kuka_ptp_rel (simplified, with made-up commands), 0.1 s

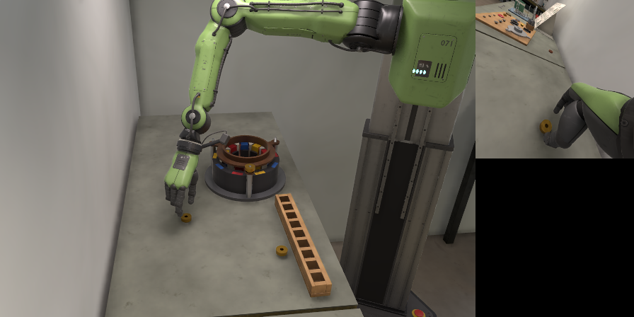R joints -53 98 91 -2 100, 405 -519 47, 0 0 -100, 100 -4 0, 27, tips 15 18 124, 15 76 125, 6 44 74, -10 40 66. Torso joints 769. Base. Camera 1228 -97 725, -82 -28 -50, -34 94 2

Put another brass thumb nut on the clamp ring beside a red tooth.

PTP_REL {A1 0.06, A2 0.03, A3 -0.06, A4 0.08, A5 0.03}
GRIP(27.2)
SET_torso({t1 -3.5})
